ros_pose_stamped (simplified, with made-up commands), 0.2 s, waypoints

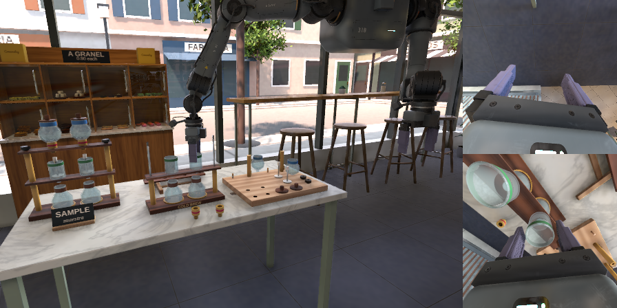R 64 -747 904, 0 0 -100, -96 28 0, 64. L 389 -50 967, 0 0 -100, 0 100 0, 94. Base. Camera 1110 -818 1181, -95 20 -25, 21 98 -2
right_pose: {position: {x: 0.0640, y: -0.7469, z: 0.9042}, orientation: {x: 0.600, y: -0.800, z: 0.001, w: 0.001}}
right_gripper: {position: 0.0635}
left_pose: {position: {x: 0.3889, y: -0.0500, z: 0.9667}, orientation: {x: 0.000, y: -1.000, z: 0.000, w: 0.000}}
left_gripper: {position: 0.0940}
base: {forward: 0.0000, left: 0.0000, turn_left: 0.000}

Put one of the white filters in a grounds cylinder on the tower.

right_pose: {position: {x: 0.0648, y: -0.7474, z: 0.9292}, orientation: {x: 0.600, y: -0.800, z: 0.001, w: 0.001}}
right_gripper: {position: 0.0305}
base: {forward: 0.0001, left: 0.0000, turn_left: 0.000}
